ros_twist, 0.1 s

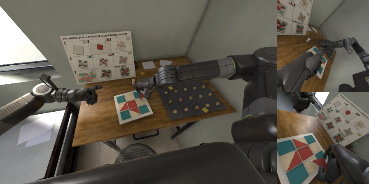R 376 -91 1033, -3 3 -100, 80 60 -1, 18, tips 17 24 107, 17 69 108, 6 45 64, -10 41 58, -22 41 52. L 312 129 1108, -71 -69 -17, -71 68 20, 0, tips 54 -100 78, 23 -47 56, 6 -37 54, -12 -35 50, -28 -38 62. Base. Head -10 52. Camera 66 -12 1472, 60 -11 -79, -17 -98 0

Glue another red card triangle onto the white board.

right_twist: {linear: {x: 0.020, y: 0.049, z: -0.028}, angular: {x: -0.05, y: 0.03, z: 0.68}}
right_gripper: {position: 0.003}
right_thumb: {thumb_x: 0.000, thumb_y: 0.000, thumb_z: 0.000}
right_index: {index_x: 0.000, index_y: 0.000, index_z: 0.000}
right_middle: {middle_x: 0.000, middle_y: 0.000, middle_z: 0.000}
right_ring: {ring_x: 0.000, ring_y: 0.000, ring_z: 0.000}
right_little: {little_x: 0.000, little_y: 0.000, little_z: 0.000}
left_twist: {linear: {x: 0.000, y: 0.000, z: 0.000}, angular: {x: 0.00, y: 0.00, z: 0.00}}
left_gripper: {position: 0.000}
left_thumb: {thumb_x: 0.000, thumb_y: 0.000, thumb_z: 0.000}
left_index: {index_x: 0.000, index_y: 0.000, index_z: 0.000}
left_middle: {middle_x: 0.000, middle_y: 0.000, middle_z: 0.000}
left_ring: {ring_x: 0.000, ring_y: 0.000, ring_z: 0.000}
left_little: {little_x: 0.000, little_y: 0.000, little_z: 0.000}
cmd_vel: {linear: {x: 0.000, y: 0.000}, angular: {z: 0.00}}
head: {pan: 0.00, tilt: 0.00}
